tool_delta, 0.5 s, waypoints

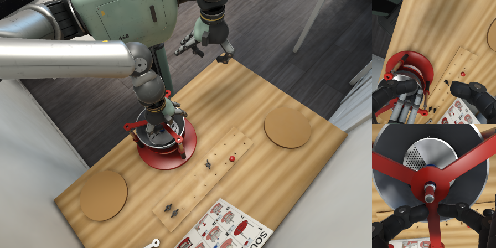R -123 667 317, 0 100 3, 72 -2 69, 10, tips 0 -16 129, 23 87 141, 0 12 131, -23 77 145. L 38 520 469, 0 100 0, 92 0 -40, 40, tips 0 29 129, 23 -102 129, 0 -28 130, -23 -102 129. Base. Camera 873, -6 90 43, 100 7 0

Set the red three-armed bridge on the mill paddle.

R499500513500500500490t500521486i500500500m500468470r500500500 L500500500500500500500t500500499i500500501m500499500r500500500 B500500500
